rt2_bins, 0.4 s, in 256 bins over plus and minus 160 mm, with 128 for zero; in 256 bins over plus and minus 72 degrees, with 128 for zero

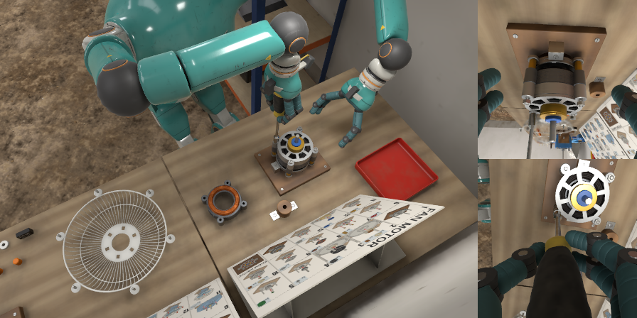R 461 -21 245, 0 0 -100, 100 -1 0, 15, tips 0 -17 145, 12 15 146, -12 16 146. L 534 111 126, -12 -56 -82, 97 -23 1, 105, tips 0 61 146, 12 -60 147, -12 -61 147. Base. Camera 777 -405 930, -37 29 -88, 66 75 -3

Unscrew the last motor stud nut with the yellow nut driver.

0 129 128 128 127 127 214 254 128 128 128 128 128 128 128 128 128 128 128 128 128 128 128 42 128 128 128 128 128 128 128 128 128 128 128 128
